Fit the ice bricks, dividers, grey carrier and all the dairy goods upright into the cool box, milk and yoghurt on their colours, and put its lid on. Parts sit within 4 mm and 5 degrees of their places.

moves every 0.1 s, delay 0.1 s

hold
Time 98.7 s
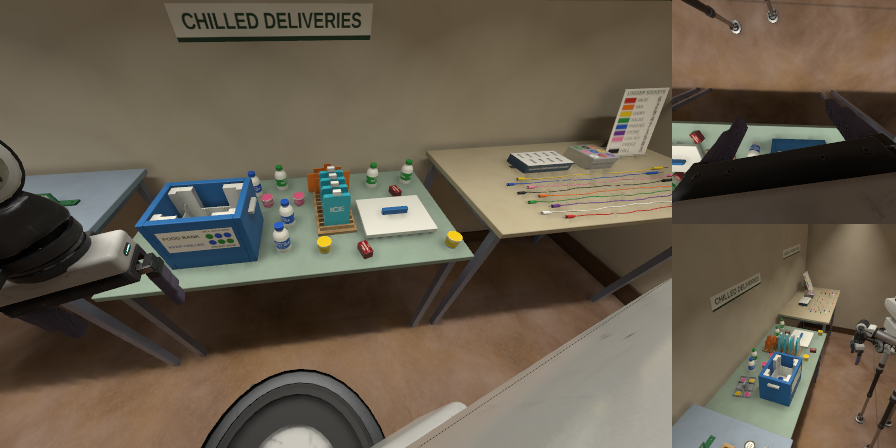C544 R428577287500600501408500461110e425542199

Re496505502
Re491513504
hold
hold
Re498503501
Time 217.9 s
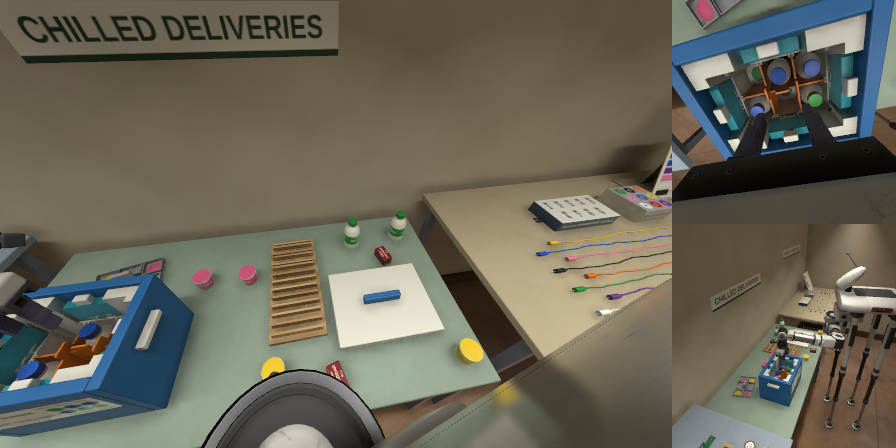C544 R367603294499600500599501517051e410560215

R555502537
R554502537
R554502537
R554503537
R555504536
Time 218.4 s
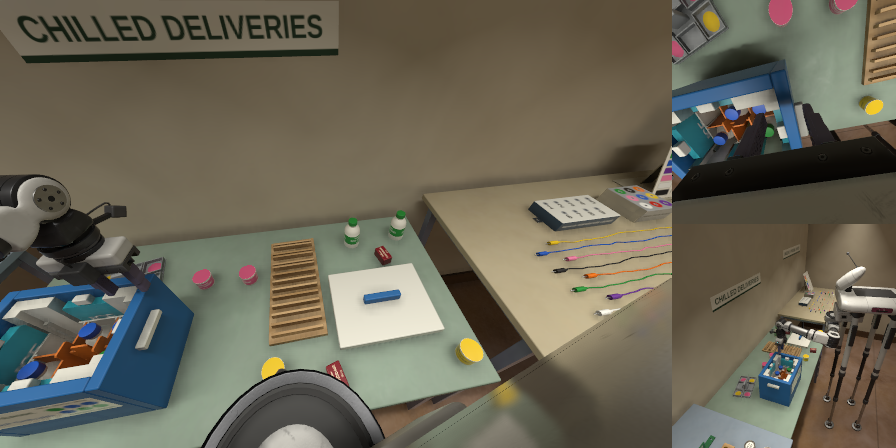C544 R396604314499600500599501517051e408558223

R554506536500499500500
R554508537
R554510537
R553511536
R553511535
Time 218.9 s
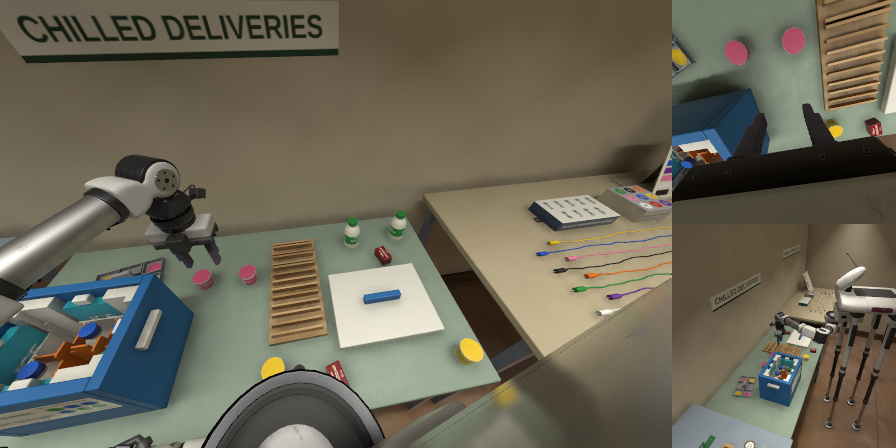C544 R425608333499600500598501518051e406555242

R554511536
R554511536
R553512536e511505555
R553512536
R553512536
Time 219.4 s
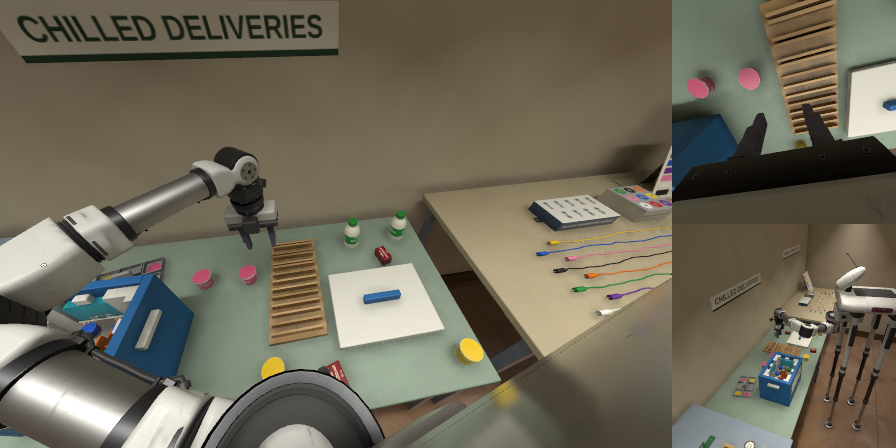C544 R453614352499600499598501518051e409555270

R553511536
R553511536
R553511536
R554511536501500500500
R554512536
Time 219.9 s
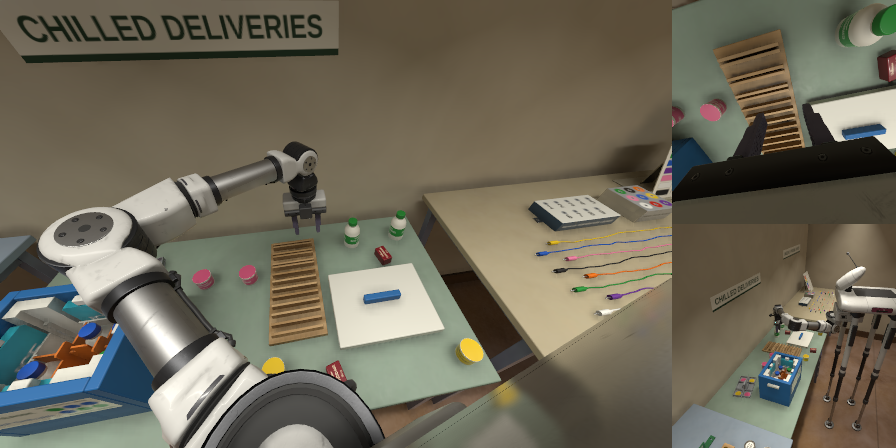C544 R482620371500600499598500518051e422557299

R553512536
R552512535
R548512532
R542513528
R528512520
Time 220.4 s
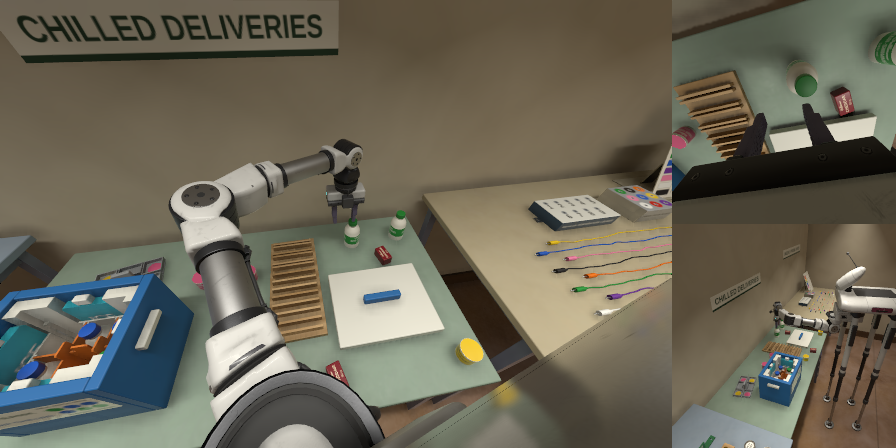C544 R509626389500600499598500518051e445562322

R515510511
R506506505
R502503502
hold
hold
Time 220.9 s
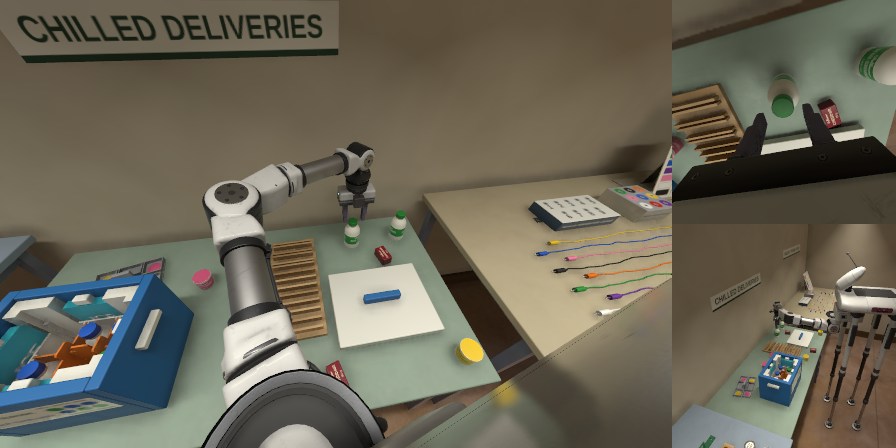C544 R515630394500600500598500518051e454565327

R500500500
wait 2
R500505503
R499510505
R499512504
R500511501500500500471
R500507500
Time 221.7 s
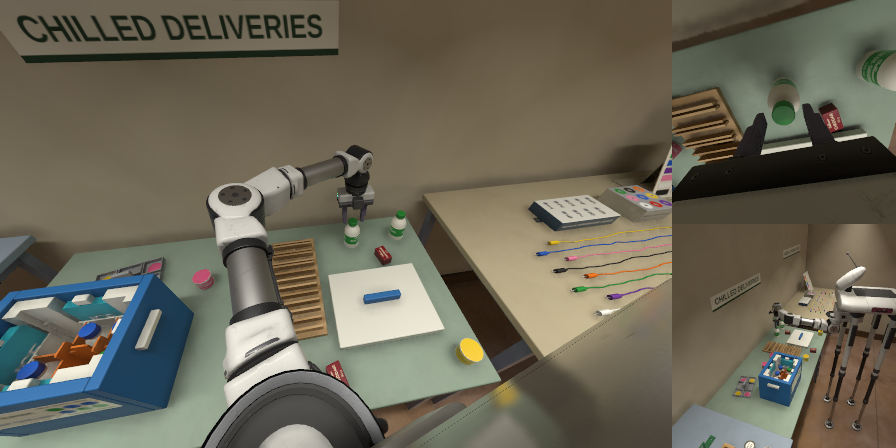C544 R515633395500600500598500518051e455567328

R500503500
hold
hold
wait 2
R498492499
R494482496
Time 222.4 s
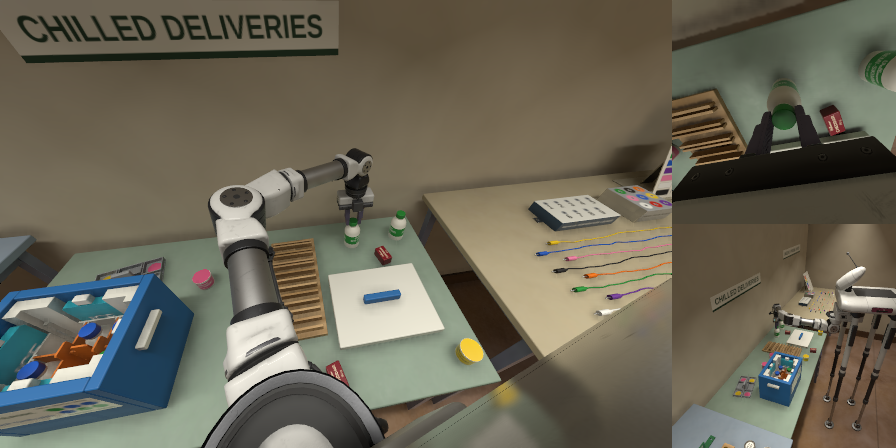C544 R515635395500600500598500518031e455568328

R483473487
R470470478
R460471471
R454474467e455487465
R451475464e456487461
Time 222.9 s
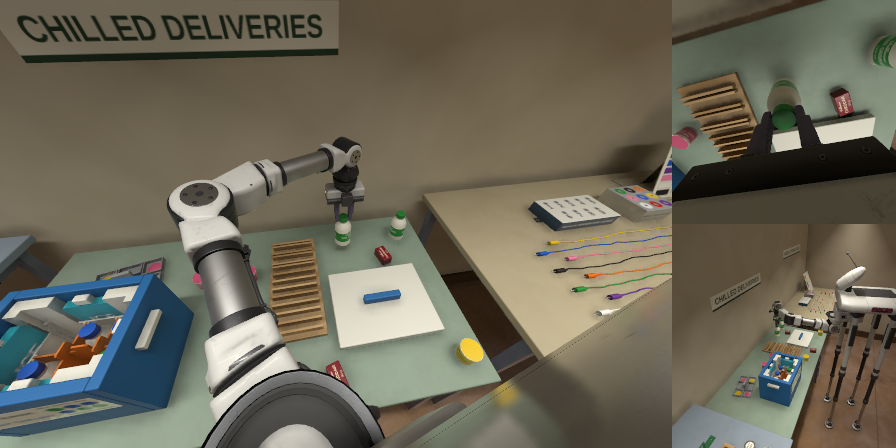C544 R504623387500600500598500518031e443560320

R450476463
R451476463
R451476464
R451476464
R450476464
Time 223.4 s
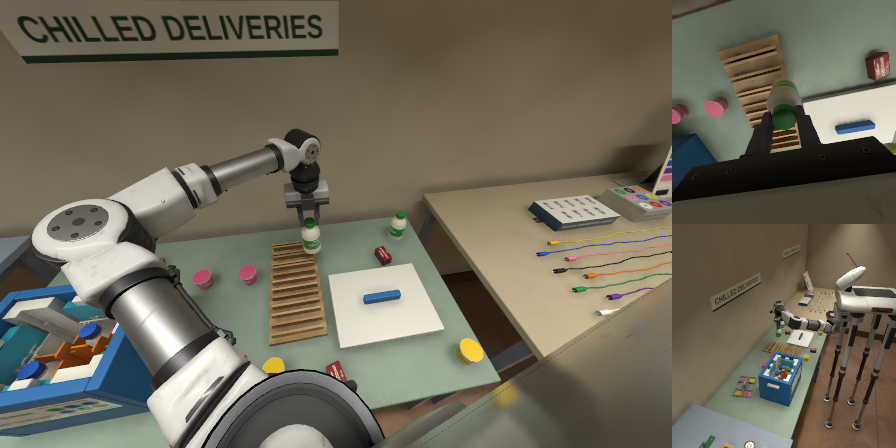C544 R478611368500600500598500518031e422553297

R450476463
R451476463e480496447
R451476464e483498447
R450476464e487498448
R450476464
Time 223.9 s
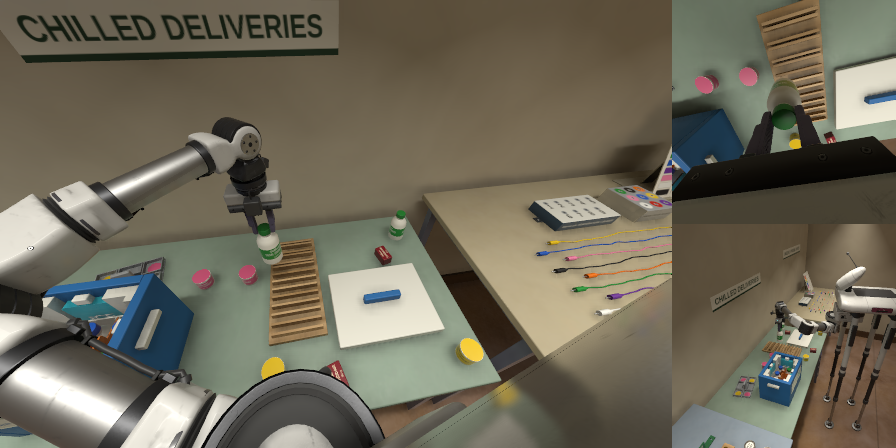C544 R453598348500600500598500518031e410549269

R451476464
R451476464
R451476464
R451477464
R452477464e508489459
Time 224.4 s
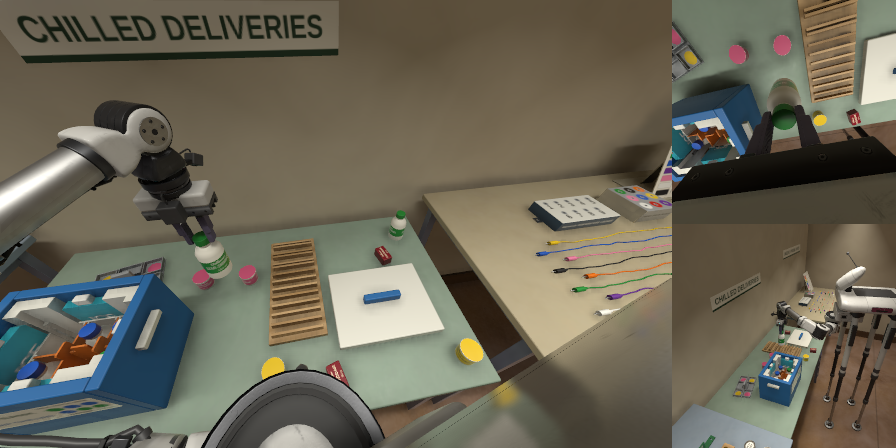C544 R426586329499600500598501517031e408549243

R455480466500501500500e510487464
R457483469e508493471
R456490468
R453495465
R450497463e510495473
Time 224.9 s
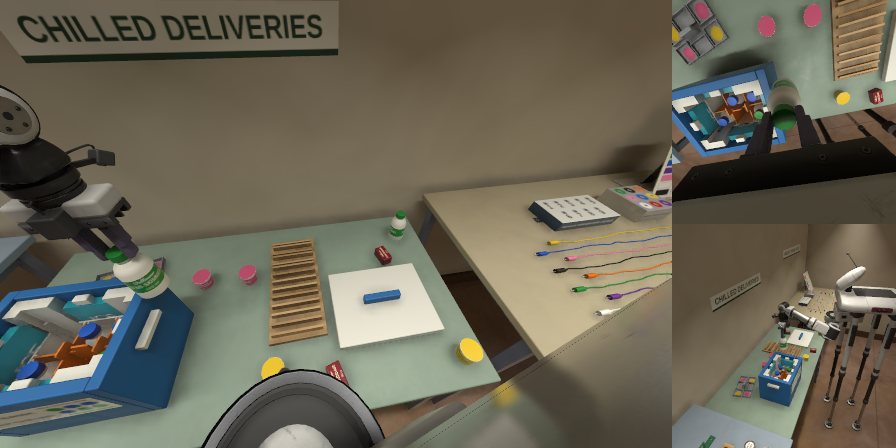C544 R402577312499600501599501516031e411546225

R449497462e511492477
R448497461
R449499463
R455503467
R464508473
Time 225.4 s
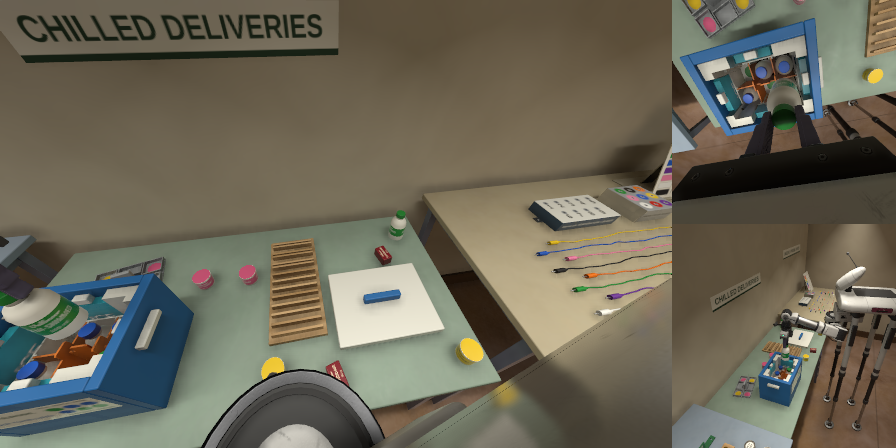C544 R375576291499600501599501516031e415546215

R478518483
R490527493
R497537499e502506491
R500542500e502506491
R500533500e500508494
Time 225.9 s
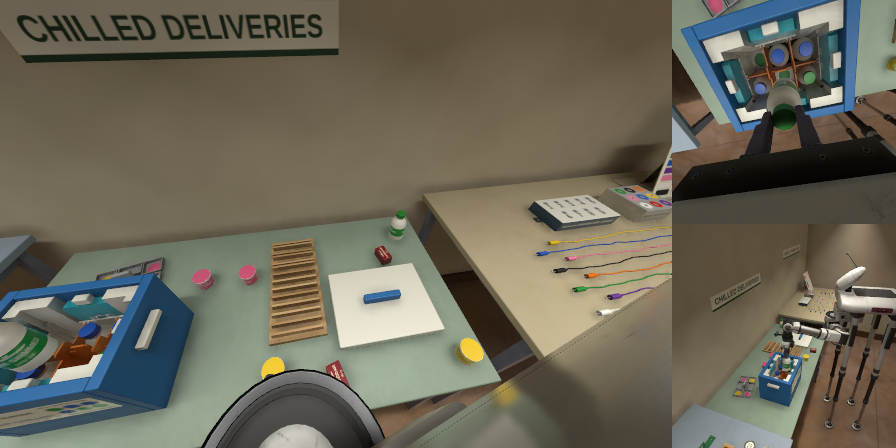C544 R364587283499600500599501516031e415551211

R501521500
R500510500
R500504500
hold
hold
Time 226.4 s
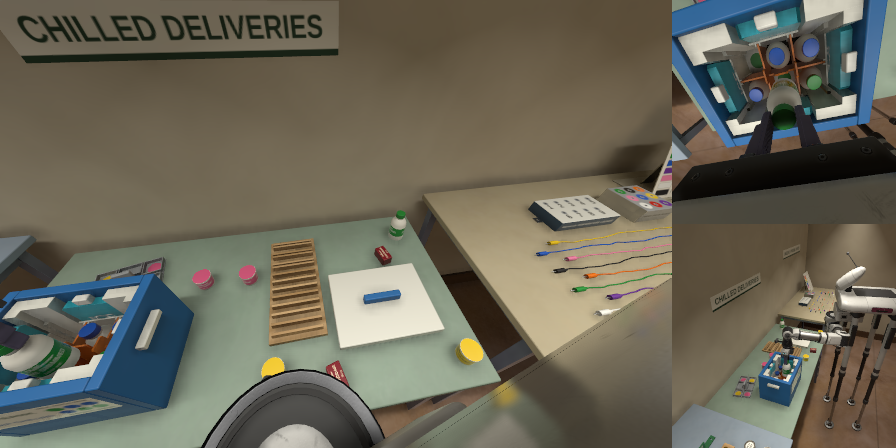C544 R364598283499600500599501517031e415555209

R501500500
hold
R500499500
hold
R500501500
R500510500
R499522500
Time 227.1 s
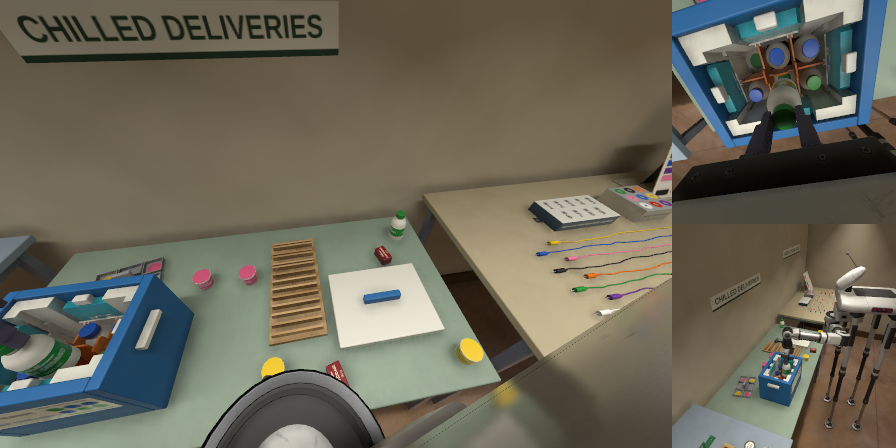C544 R364599283499600500599501517031e415555208

R499536500
R500546500
R501551499
R501549500
R501537500
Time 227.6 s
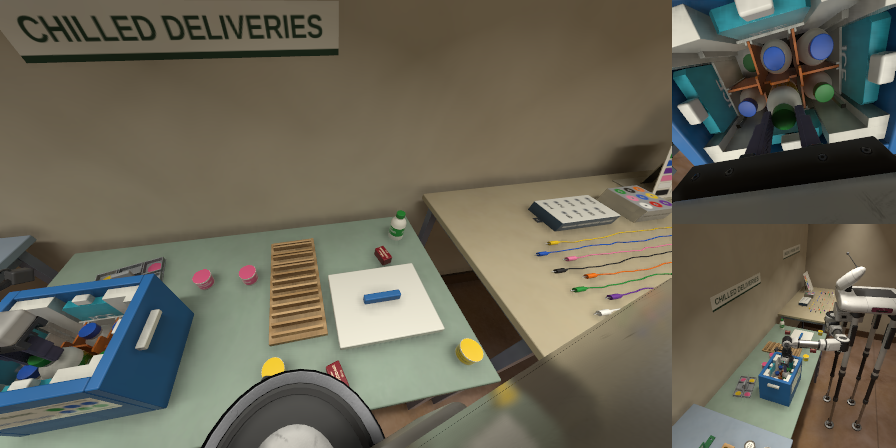C544 R364618283498600500599501517031e413564207

R501523500
R500511500
R500505500500500500510
R500501500500500500508
hold
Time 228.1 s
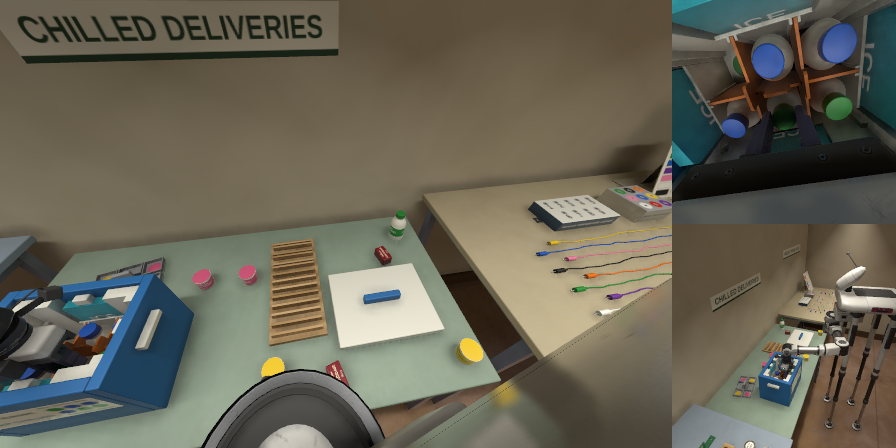C544 R364630283499600500599501517031e413570206

hold
hold
hold
hold
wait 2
R500490500
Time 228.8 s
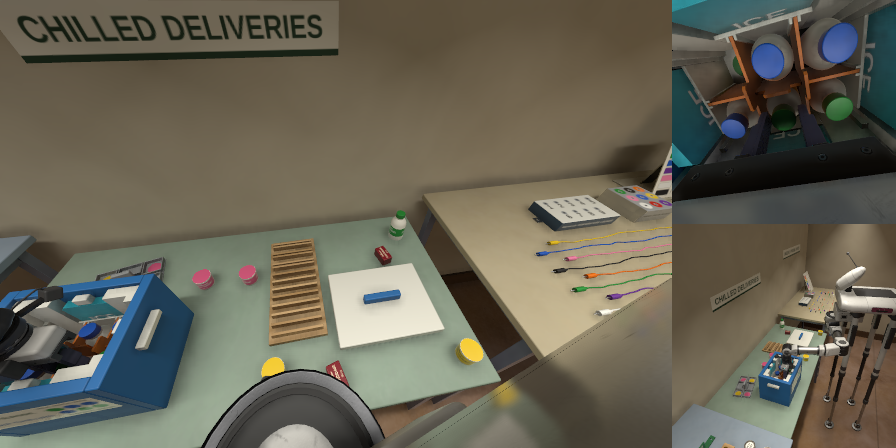C544 R364630283499600500599501517039e413570206

R500478500
R500462500
R500453500500500500512
R500453501
R503460503
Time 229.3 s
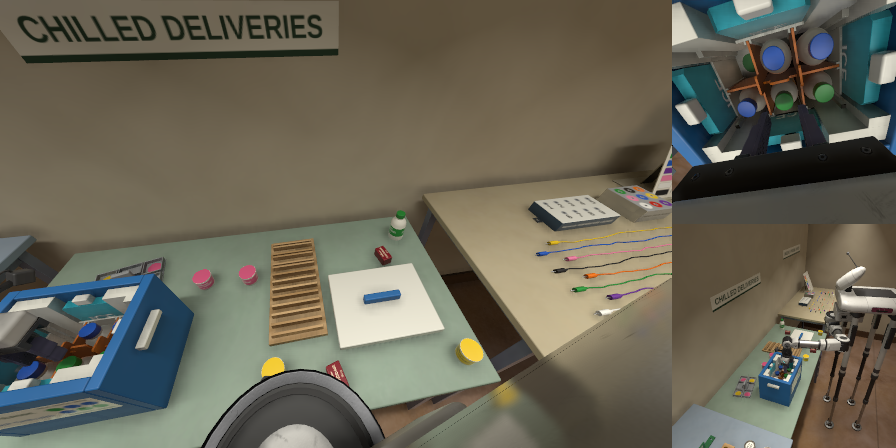C544 R364613283498600501599501517039e414563207

R514472509
R527483516
R540492525
R549498531
R554501534
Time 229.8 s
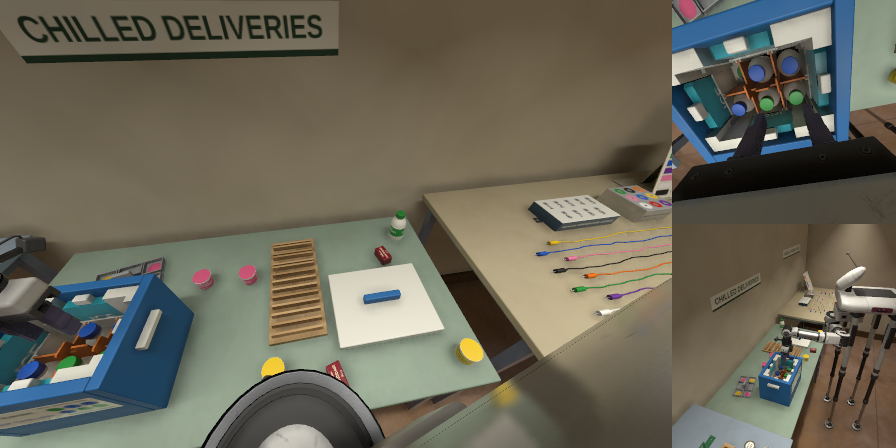C544 R377603292498600500599501517051e414555209

R556502535
R556503535
R556504534
R556504534
R555505535
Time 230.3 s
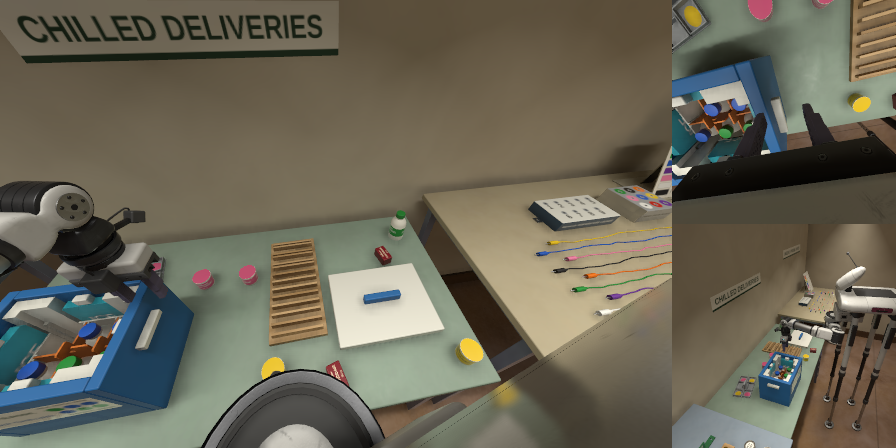C544 R407604310499600500599501517051e412551218

R555507535
R555508534
R555508534
R555508534
R555509535e498506556
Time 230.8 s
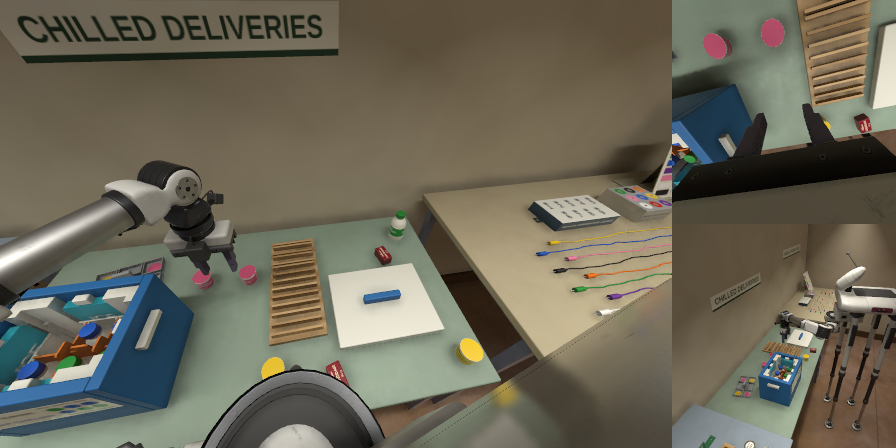C544 R436608328499600500599501517051e408547239

R555509534e499517560
R555509534e505513561
R555508534e513504561
R555508534
R555508534501499500500
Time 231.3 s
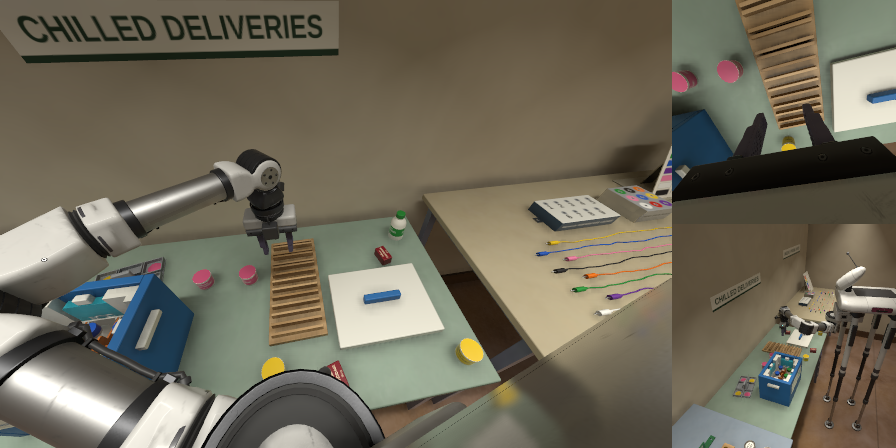C544 R466613346499600500599501517051e410550271

R555509534
R555509534
R555509535
R555508535
R555508534
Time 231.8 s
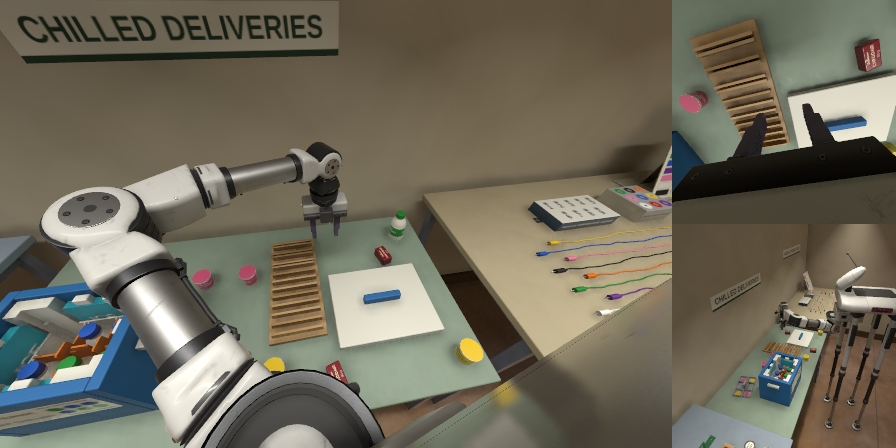C544 R495617365500600500598500518051e426551302

R555508534
R555509534
R555509534
R555509534
R554509535
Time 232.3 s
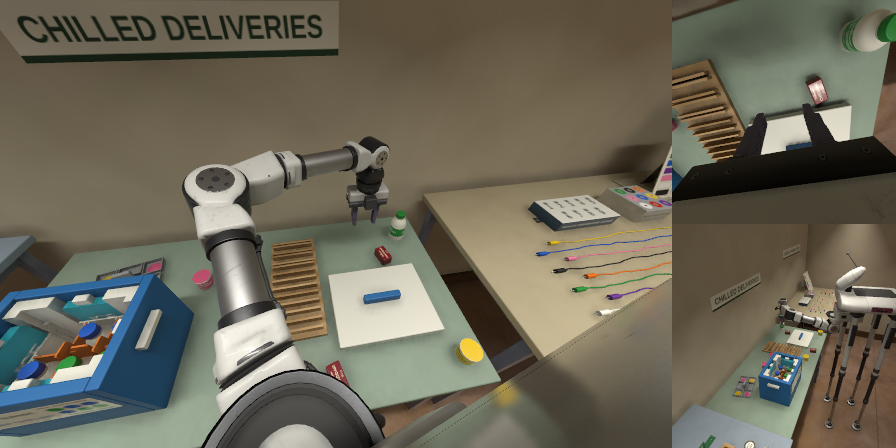C544 R525622383500600500598500518051e452555324

R554509535
R554508534
R550509531
R543510527
R528511520
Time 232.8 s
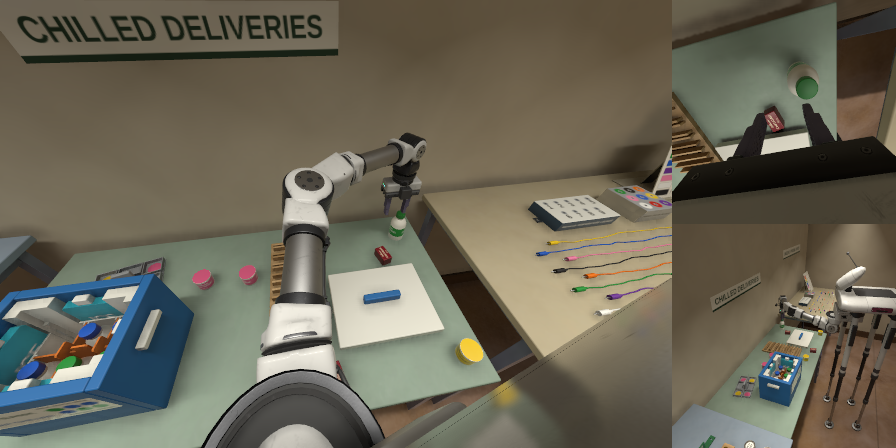C544 R553627400500600499598500518051e485563336

R515510512501500500500
R505506506
R502502503
R500501502
hold
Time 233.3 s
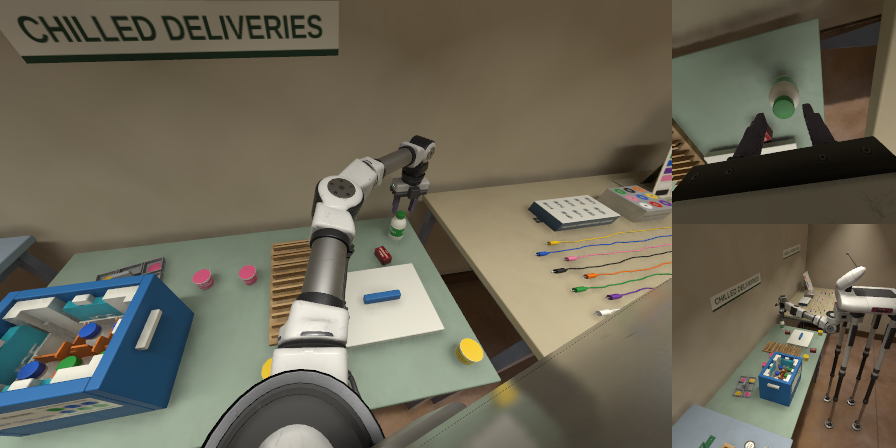C544 R560630404500600500598500518051e500568337

hold
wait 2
R500504501
R500509502
R500511501
R500509500500500500471
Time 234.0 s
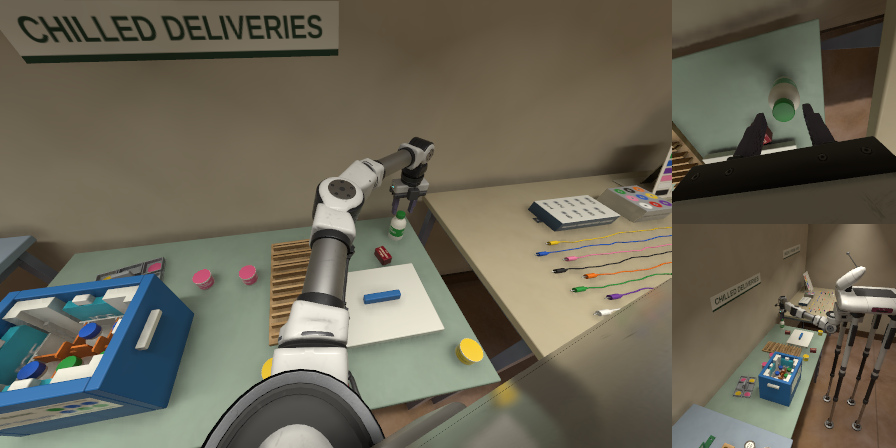C544 R560632405500600500598500518051e500569337

R500505500
R500503500
hold
hold
hold
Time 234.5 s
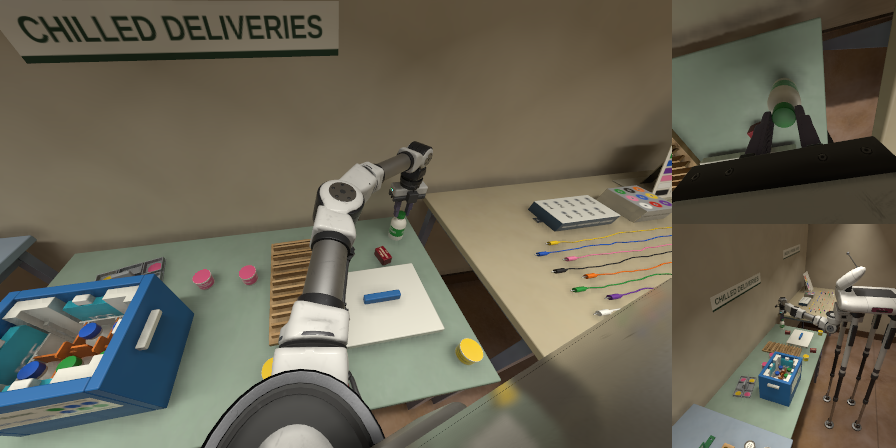C544 R560634405500600500598500518031e500571337

hold
R499491499
R495482498
R482474492
R468472485
R454474478
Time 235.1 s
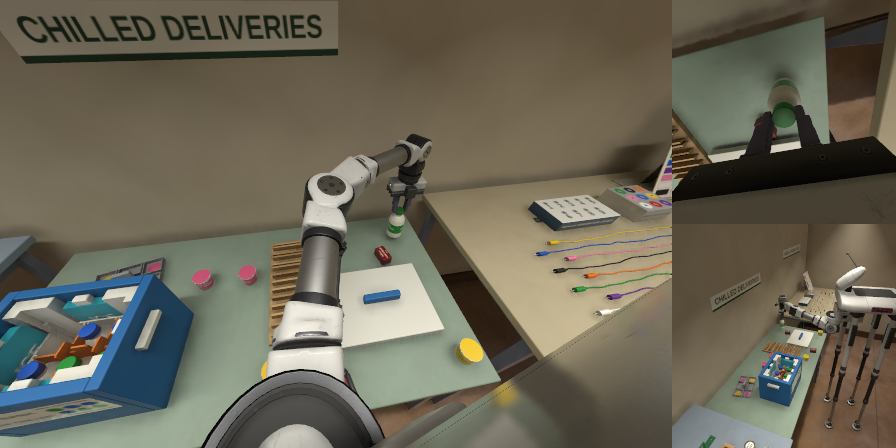C544 R555627402500600500598500518031e495567337

R447477474
R443479472
R443479471499500500500
R442480471
R443480471
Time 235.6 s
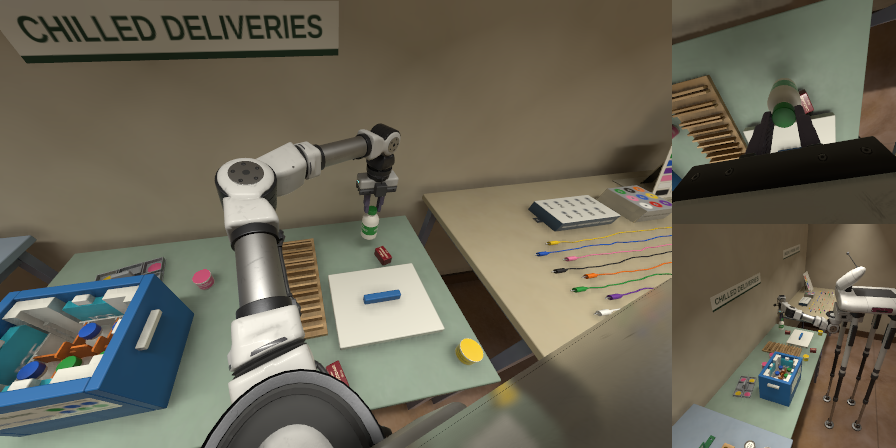C544 R527616388500600501598500518031e462555329

R443480471e448488466
R443480471
R442481472
R442480472
R442480471
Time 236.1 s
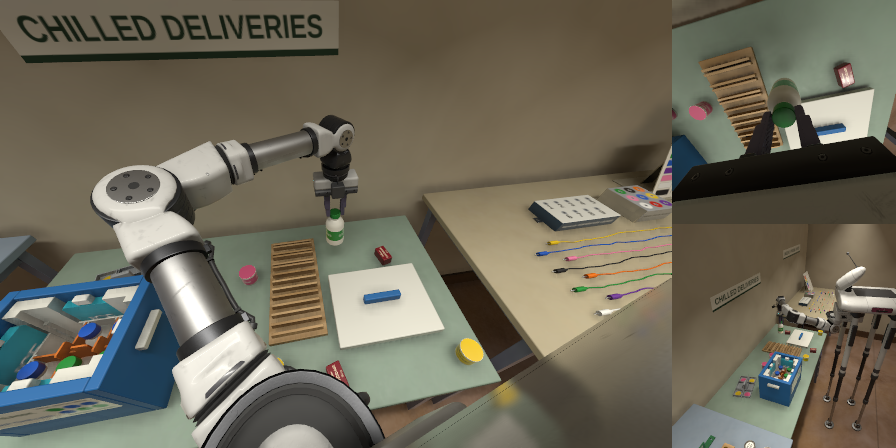C544 R496606373500600501598500518031e436548310

R443480471
R442481471
R442481471
R442480472
R443480472e479502452
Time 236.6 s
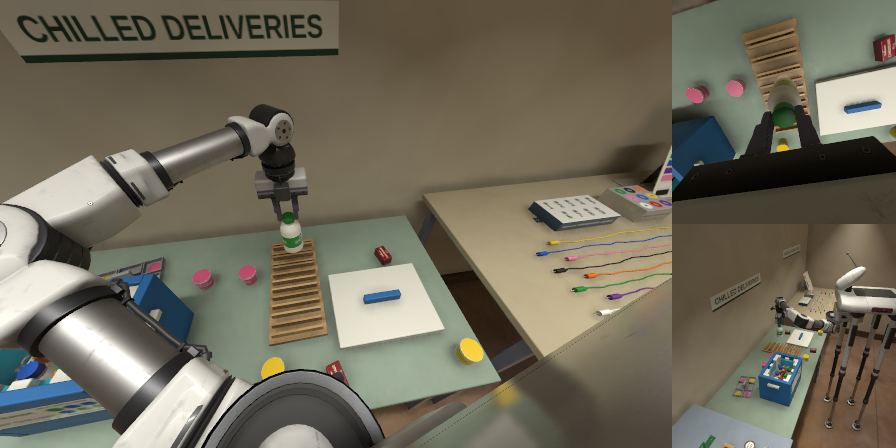C544 R466596358499600501598501518031e418544284

R443481472
R443481472
R443481471
R443481471
R443481472
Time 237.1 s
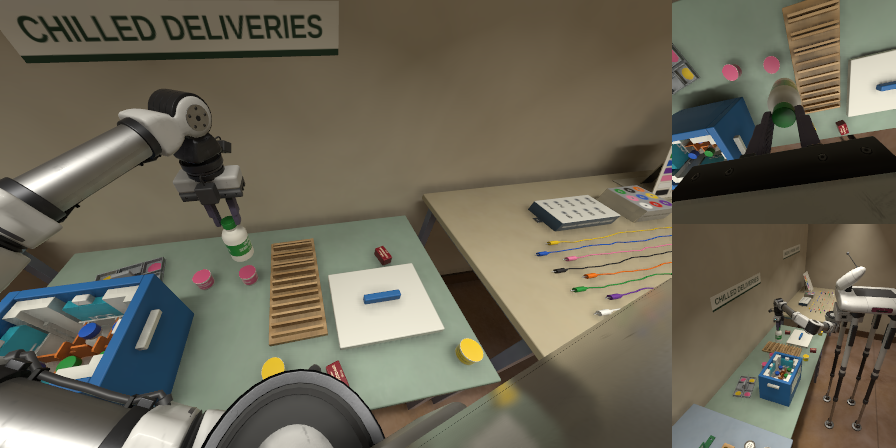C544 R436586343499600501598501518031e410545260

R443481472
R443482472500501500500
R443484471
R443488471
R442491471
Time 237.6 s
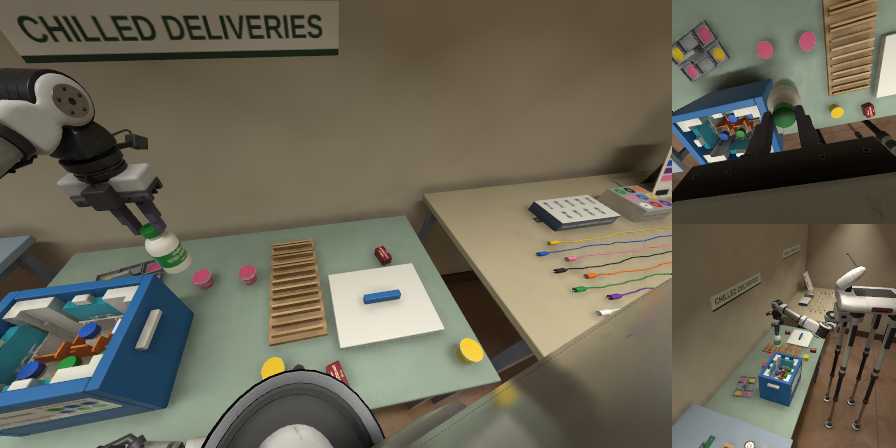C544 R405577327499600501599501517031e409546242

R442494471
R441497471e505493485
R441498470e504492490
R441497470
R441498471
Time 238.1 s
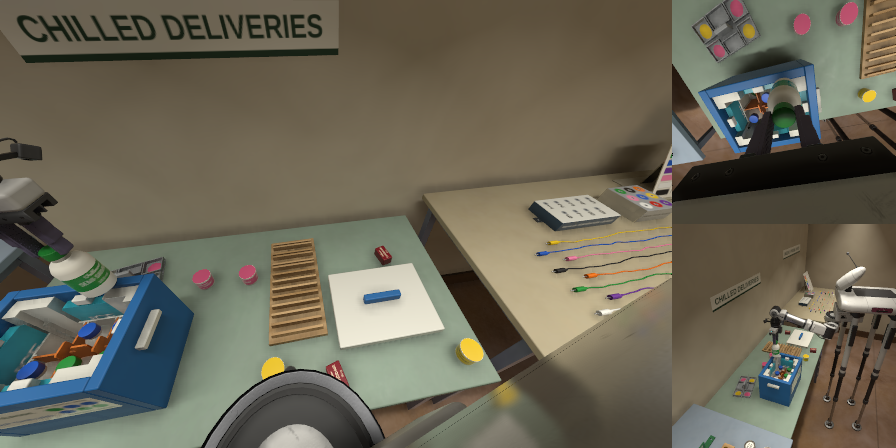C544 R374574312499600501599501517031e410545233

R442499472
R448503475
R457508479
R471517486
R485526494
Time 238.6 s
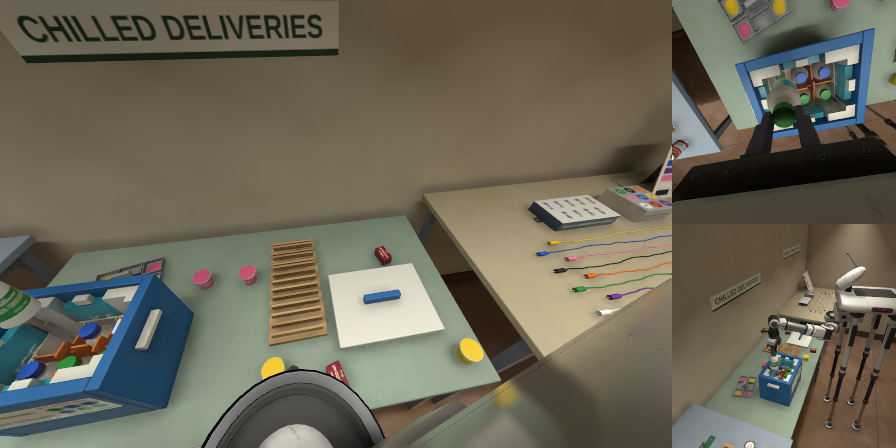C544 R347577298499600501599501517031e409547236

R495537499
R499542501
R500535501
R501522500
R501510500
